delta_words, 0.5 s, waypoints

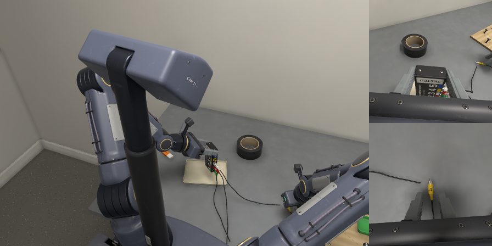R 343 986 726, -7 92 39, 98 0 18, 28. L 59 856 901, 79 53 33, 42 -6 -91, 55. Base. Camera 1030, -3 63 78, 100 5 0

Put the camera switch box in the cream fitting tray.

R left 2 down 30 away 12 tipaway 0 close 6 L up 1 tipaway 0 close 10 B500500500
